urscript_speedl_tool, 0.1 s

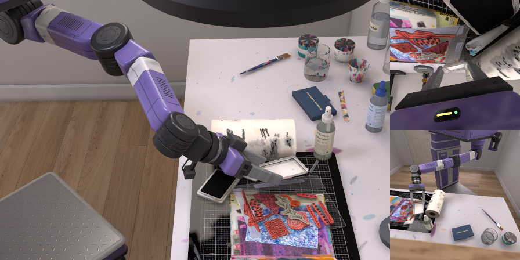R 128 875 917, 77 61 20, -35 14 92, 70. Camera 950, -3 63 77, 100 5 0

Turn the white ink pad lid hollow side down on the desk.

speedl(in_tool([-0.183, -0.016, -0.198, -0.01, 0.24, -0.03]), a=5)
rq_move(99)
